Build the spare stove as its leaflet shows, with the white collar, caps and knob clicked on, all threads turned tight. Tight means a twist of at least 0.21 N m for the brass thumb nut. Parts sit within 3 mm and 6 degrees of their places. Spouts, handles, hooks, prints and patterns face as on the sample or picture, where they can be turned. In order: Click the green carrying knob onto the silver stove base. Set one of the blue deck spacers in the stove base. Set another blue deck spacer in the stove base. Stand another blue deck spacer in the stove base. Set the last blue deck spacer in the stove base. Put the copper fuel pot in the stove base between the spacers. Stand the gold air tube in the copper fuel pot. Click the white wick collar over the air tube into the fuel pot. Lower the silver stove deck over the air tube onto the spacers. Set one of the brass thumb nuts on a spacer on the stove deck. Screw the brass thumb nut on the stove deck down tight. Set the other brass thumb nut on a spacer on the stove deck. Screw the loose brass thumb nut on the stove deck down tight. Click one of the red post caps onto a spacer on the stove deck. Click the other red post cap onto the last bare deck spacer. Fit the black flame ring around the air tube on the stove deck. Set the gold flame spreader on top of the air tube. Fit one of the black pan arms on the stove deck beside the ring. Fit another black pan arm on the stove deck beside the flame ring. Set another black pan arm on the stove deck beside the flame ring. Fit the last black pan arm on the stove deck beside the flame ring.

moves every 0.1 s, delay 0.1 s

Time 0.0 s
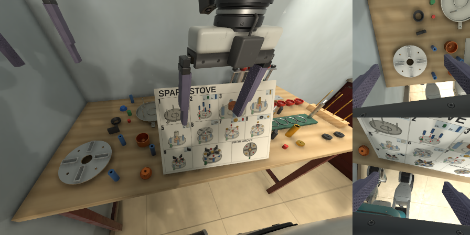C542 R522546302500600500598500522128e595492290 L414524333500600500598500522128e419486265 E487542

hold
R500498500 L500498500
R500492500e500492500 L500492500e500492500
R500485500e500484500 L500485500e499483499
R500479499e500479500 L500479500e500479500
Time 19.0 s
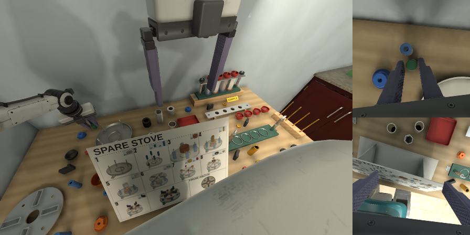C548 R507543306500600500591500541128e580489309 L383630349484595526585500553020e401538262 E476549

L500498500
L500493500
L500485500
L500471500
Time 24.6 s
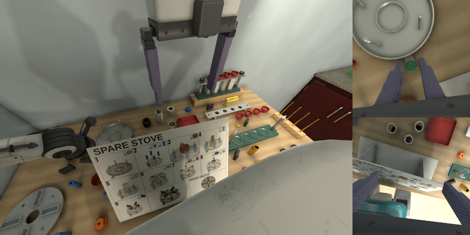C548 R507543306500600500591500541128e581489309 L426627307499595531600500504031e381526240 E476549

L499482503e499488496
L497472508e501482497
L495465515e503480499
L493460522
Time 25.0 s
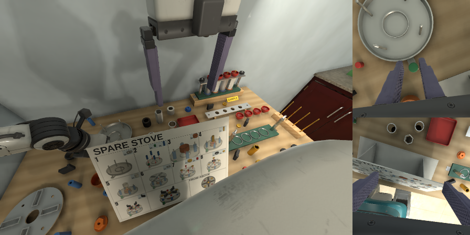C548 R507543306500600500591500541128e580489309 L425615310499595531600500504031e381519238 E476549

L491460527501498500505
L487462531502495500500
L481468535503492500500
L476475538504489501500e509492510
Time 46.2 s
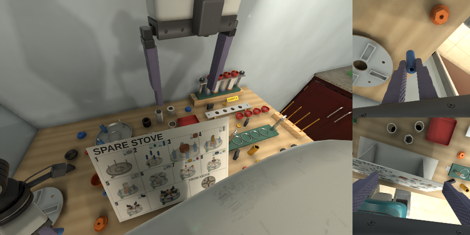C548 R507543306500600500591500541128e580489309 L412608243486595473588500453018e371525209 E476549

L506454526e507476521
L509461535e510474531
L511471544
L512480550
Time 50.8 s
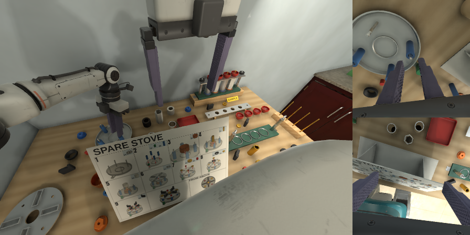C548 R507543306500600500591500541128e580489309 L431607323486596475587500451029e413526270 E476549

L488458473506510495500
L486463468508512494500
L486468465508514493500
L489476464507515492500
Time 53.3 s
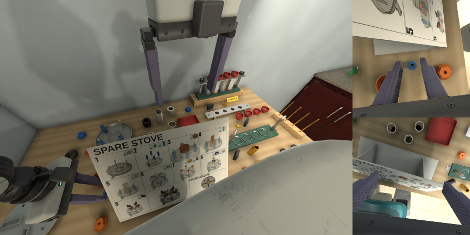C548 R507543306500600500591500541128e580489309 L438618268529595509530500404036e370536207 E476549

L500519500
L500516500
L500511500
L500505500
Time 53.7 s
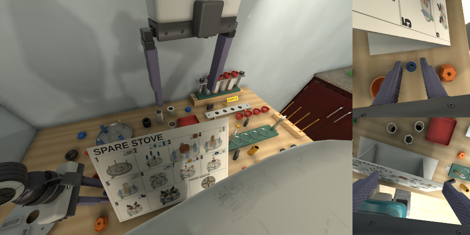C548 R507543306500600500591500541128e581489309 L438625268530595509530500404036e370538208 E476549

hold
hold
L500500500500500500464
hold
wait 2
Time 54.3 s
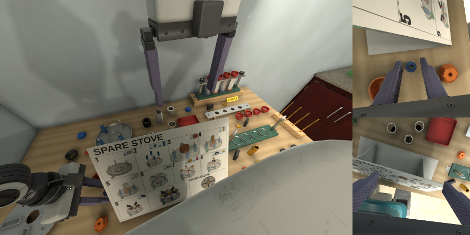C548 R507543306500600500591500541128e581489309 L438626268529595509530500404030e370538208 E476549

hold
hold
L500497500
L499491501
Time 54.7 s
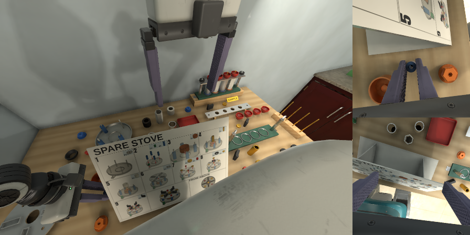C548 R507543306500600500591500541128e581489309 L438625268530595509530500404019e370538208 E476549

L497481502
L494470504e498485494
L491461507
L489455509
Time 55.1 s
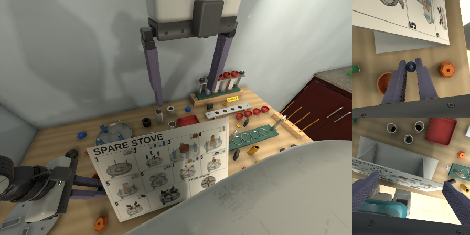C548 R507543306500600500591500541128e580489309 L435612270529595510530501404019e370533206 E476549

L488454515500498500500
L488458522500495500500
L488466532499492500500
L488476542500488500500e504488525
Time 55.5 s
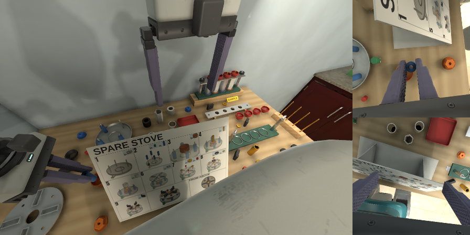C548 R507543306500600500591500541128e580489309 L430594280529595511536500407019e370527209 E476549

L489486548500485500500e506489530
L491493551500484500500e508492534
L494498552501484500500e510495535
L496500553501484501500
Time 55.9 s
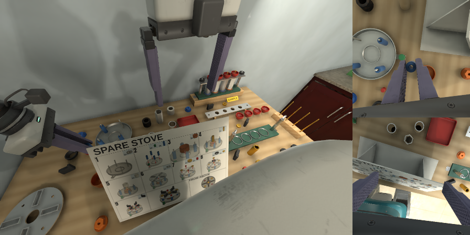C548 R507543306500600500591500541128e580489309 L426590302526595517557499418019e374523224 E476549

L497502553501484501500
L498502553501484500500
L499503552501484500500e520498536
L501503552501484501500e524497537
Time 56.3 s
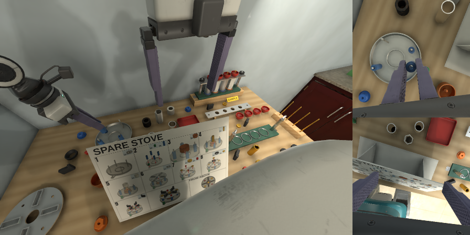C548 R507543306500600500591500541128e581489309 L425590325521595522575499434019e382523241 E476549

L502507550501485501500e525501534
L501513547501486500500
L500519538501489500500
L500523525502493501500
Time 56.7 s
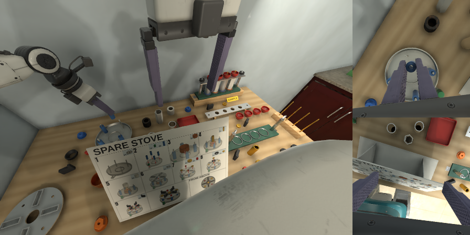C549 R507543306500600500591500541128e580489309 L426595345516595526587499450019e393525256 E476549

L500522513502496501500
L500517505
L499510502
hold
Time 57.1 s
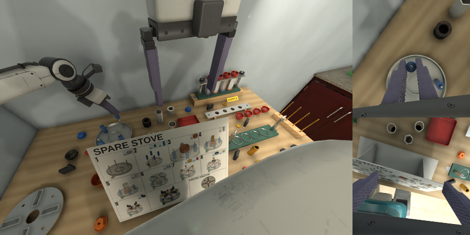C548 R507543306500600500591500541128e581489309 L426603349514595528589500454019e396529258 E476549

hold
hold
L500502499499500500500
L501506498
L501508499
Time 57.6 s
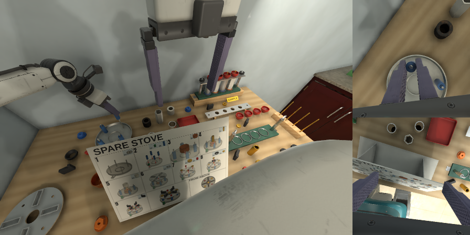C548 R507543306500600500591500541128e580489309 L426604348514595527588500453019e396530258 E476549

L500509500
L500514500
L500521499
L500525500e502510502
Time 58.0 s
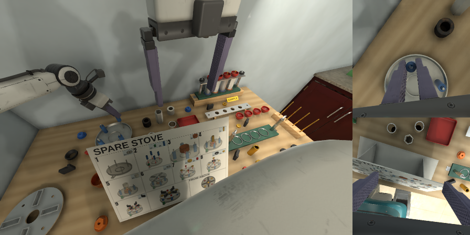C548 R507543306500600500591500541128e580489309 L426609348514595527588500453019e396534259 E476549

L500527500e503510502
L500524500
L500520500
L500514499
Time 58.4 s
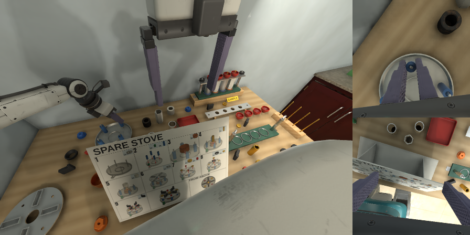C548 R507543306500600500591500541128e580489309 L426620348514595527588500453019e397538260 E476549

L500508500
L500504500
hold
hold
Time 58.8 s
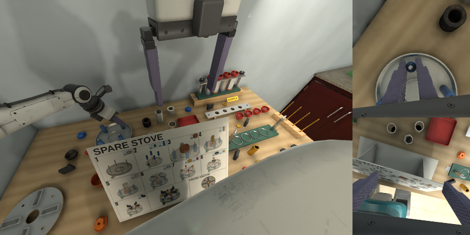C548 R507543306500600500591500541128e580489309 L426623348514595527588500453019e398540260 E476549

L500500500500500500510
hold
hold
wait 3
R503501499 L500497500
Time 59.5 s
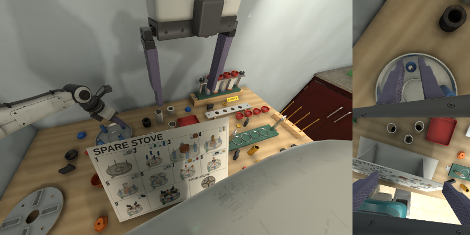C548 R507543306500600500591500541128e580489309 L426623348514595527588500453029e398540260 E476549

R508504498499502500500 L500491500
R517508496498504499460 L500479500
R529514493497506499460 L501466500
R539519491497508499460 L497459496499498500540e494475495
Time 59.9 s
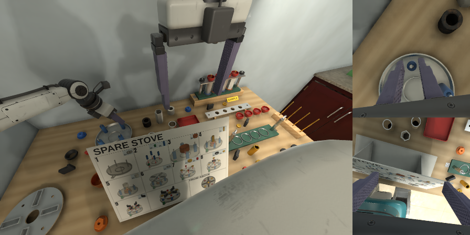C548 R514547305501600497593500536128e588493308 L426614348514595527588500453029e397535259 E476549

R545521489496509498500 L489458489498494501540
R546522488495509498500 L479468479496490502540
R546524489495510498460 L469483469494486502540
R546525492495510498460e541535479 L464494463493484502531
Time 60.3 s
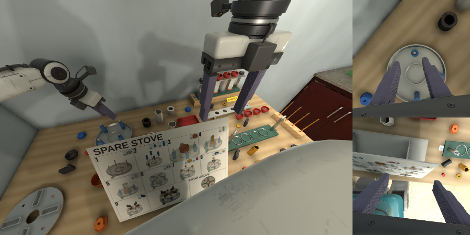C548 R534557300501600491598501521088e607506303 L417601339508597524594500467065e390526252 E476549

R546526494495509498460e538537475 L464499461493483501500
R545527497495509498465 L467501460493483501500
R544529500495510499500 L472501460493483501500e485492476
R542531504495510499500 L481501461493483501500e488492478
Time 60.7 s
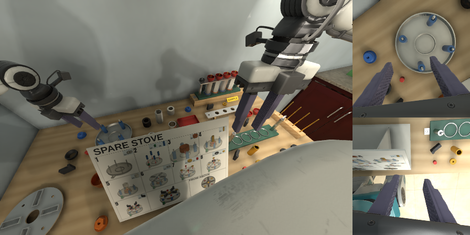C548 R554569298500599483600501507048e623525290 L403601322501599516600500493074e381522240 E476549

R541532508496509499500 L489500462493483500500e490494480
R540532511496508499500 L497500462492483499500e492496483
R538533514496508499500 L506500463492484499500e494496486
R536535516496509499500 L516501463492484499500e496495489
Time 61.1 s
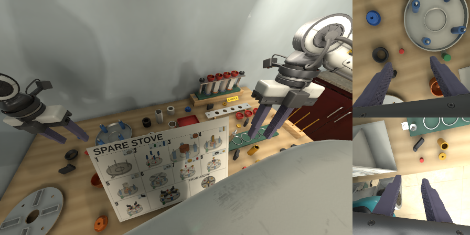C548 R571584302497597476600501493040e630541275 L401601305499600505598500519074e377520232 E476549

R536536516496508499500e507503477 L524501463493483498500e497495491
R533537515497507499500e506492482 L530503464493483498500
R529538514498506499500 L533508465493483497500
R522537512499505500500 L531518469494486497500
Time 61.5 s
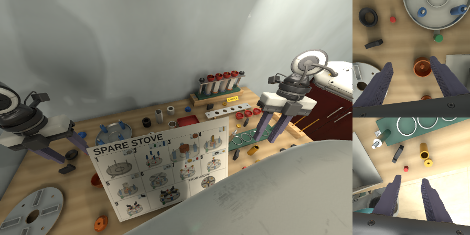C548 R586600308494595470598500481040e633541267 L414602289502600495590500543074e376519228 E476549

R515533508500503500500 L525530476496489497500
R508526505 L517536484497493498500
R504518503501501499500 L509535491498497499500e501512507
R502510502 L504528496
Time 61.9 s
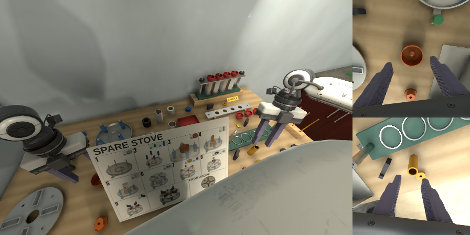C548 R590612310493595470598500478040e633540266 L422617281505599491585501553074e376524230 E476549

L502518499
L501510500
hold
hold
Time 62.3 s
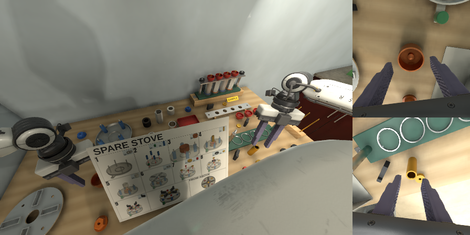C548 R590613311493595470598500478040e633540266 L422622281505599491585500553074e376527231 E476549

R500500500
hold
L500502500
L500507500501499500500
L499512500
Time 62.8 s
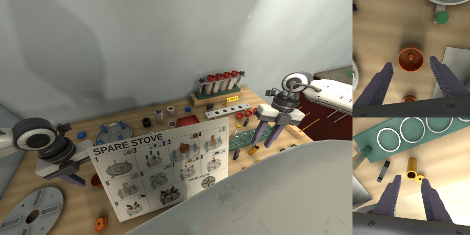C548 R590613311493595470598500478040e633540266 L422623281505599492584500554074e376527231 E476549

L499516500
L500516500
L500512500
L500507500
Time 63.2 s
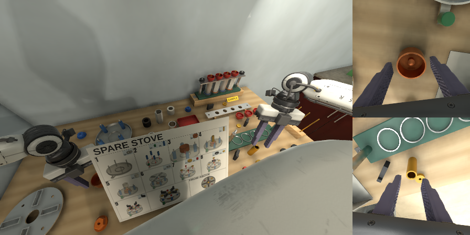C548 R590613310493595470598500478040e633540266 L422630281505600492584500554074e377531232 E476549

hold
hold
hold
L500500500500500499460
L500500500500500499460
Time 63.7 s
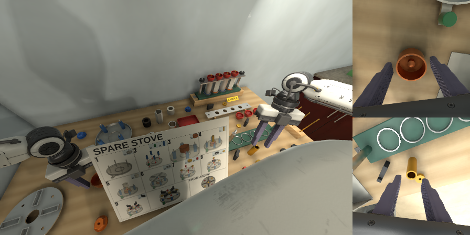C548 R590613311493595470598500478040e633540266 L422630281506599492584500554074e376531232 E476549

L500500500500500500460
hold
L500500500500500500460
L500500500500500500490
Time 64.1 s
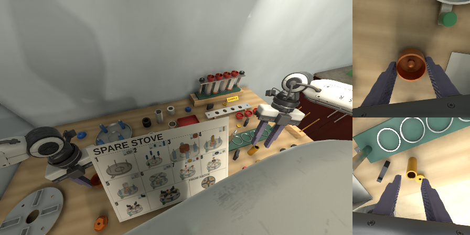C548 R590613311493595470598500478040e633540266 L422630281506599492584499554057e376531232 E476549

L500497500500500500490
L500491501500500500490
L500481505e500488499
L499469510
L498460514
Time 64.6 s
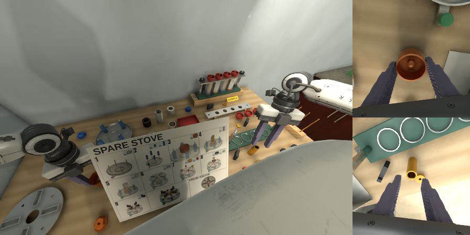C548 R590612311493595470598500478040e633540266 L422624282506599492584499554057e377527232 E476549

L498455518
L497455523
L497458529e510481514
L496466537e515483522
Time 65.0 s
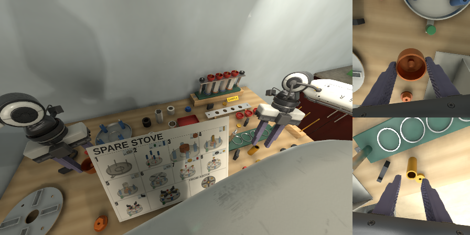C548 R590612311493595470598500478040e633540266 L421605291506599492584499554057e379519235 E476549

L495478545
L496489549
L496496551
L496502552501501501500
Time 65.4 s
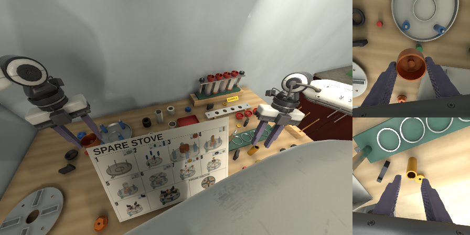C548 R590613311493595470598500478040e633540266 L419596311507599491584499554057e389519250 E476549

L497508550
L498518541
L498531527e524518521
L498539515
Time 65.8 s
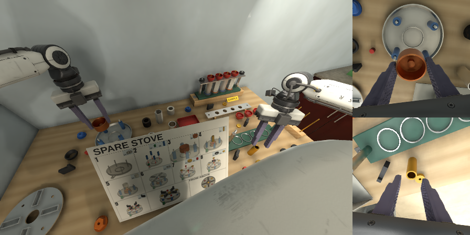C549 R590613310493595470598500478040e633540266 L418601330506599491585500553057e403526264 E476549

L499539507
L499537502
L499533501
L499526500
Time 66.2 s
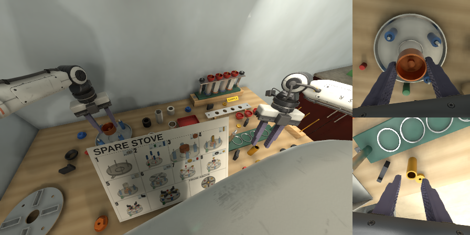C548 R590613310493595470598500478040e633540266 L418618333506599491585500553057e406536266 E476549

L500517500
L500509500
L500503500
hold
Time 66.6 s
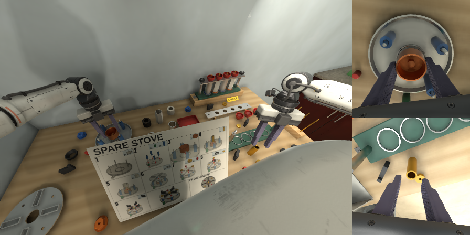C548 R590613311493595470598500478040e633540266 L418625333506600492585500553057e407539266 E476549

hold
R499506499 L500502500
R499512499500499500500 L500505499
R500516499 L500506499
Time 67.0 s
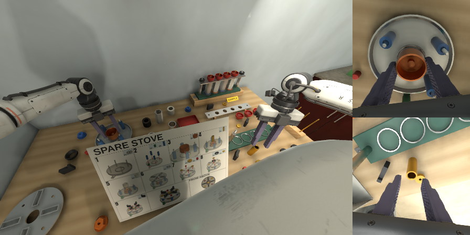C548 R590615310493595470598500478040e633539267 L418626333506600492585500553057e407539266 E476549

R500518500 L500506500
R500516500 L500505500
R500511500500500500500 L500504500
R500505500
